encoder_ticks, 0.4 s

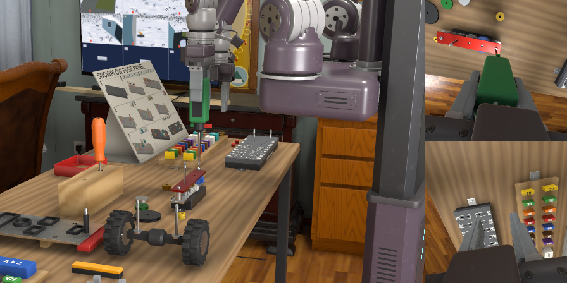R joints -3 6 59 87 0 28 -98, 395 -171 184, 0 0 -100, 98 19 0, 40. L joints -28 8 31 112 -1 29 40, 336 41 248, 0 1 -100, 19 -98 -1, 46. Torso joints 832. Base. Camera -332 1338 461, 43 -88 -22, -90 -44 2
2015,2116,2714,3042,2053,2364,930,40,1724,2144,2405,3317,2039,2375,2504,46,832,0,0,2048

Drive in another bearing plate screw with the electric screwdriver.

2015,2116,2715,3042,2053,2364,930,40,1725,2156,2415,3313,2039,2357,2504,36,833,0,0,2048
